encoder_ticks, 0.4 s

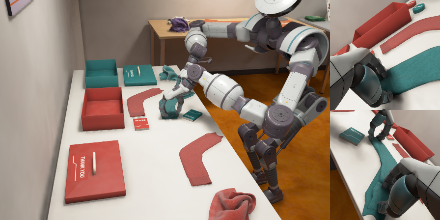R joints 107 65 -85 136 47 -63 54, 591 -157 23, 2 0 -100, 91 42 1, 38, tips 22 29 153, 29 87 154, 6 87 155. L joints 90 38 -60 112 38 -84 53, 764 80 23, 1 0 -100, -99 13 -1, 38, tips 21 -29 153, 30 -88 155, 6 -88 154. Torso joints 333. Base. Camera 1267 1401 789, -29 -83 -47, -95 32 2
3261,2789,1076,3595,2586,1334,2658,38,22,29,153,29,87,154,6,87,155,3078,2486,1364,3320,2480,1098,2654,38,21,-29,153,30,-88,155,6,-88,154,333,0,0,2048

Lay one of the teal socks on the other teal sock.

3258,2795,1076,3602,2584,1334,2659,54,21,21,153,30,95,155,6,94,155,3077,2486,1364,3320,2481,1098,2653,47,21,-29,153,30,-96,154,6,-95,154,333,0,0,2048
